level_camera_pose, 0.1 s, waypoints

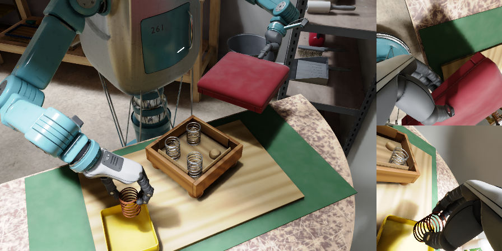R -135 577 421, 0 100 0, 100 0 -7, 34, tips 15 21 124, 22 70 126, 4 71 125. L 225 554 913, -59 -4 -81, 3 -100 3, 35, tips 14 -23 124, 20 -73 125, 4 -74 125. Base. Camera 1475, -1 67 75, 100 1 0
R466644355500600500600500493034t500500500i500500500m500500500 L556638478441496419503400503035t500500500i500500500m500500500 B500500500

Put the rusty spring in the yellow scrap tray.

R464653353500600500600500493020t501516496i499489498m500494499 L556638478441496420503400503021t503462485i500525492m501513496
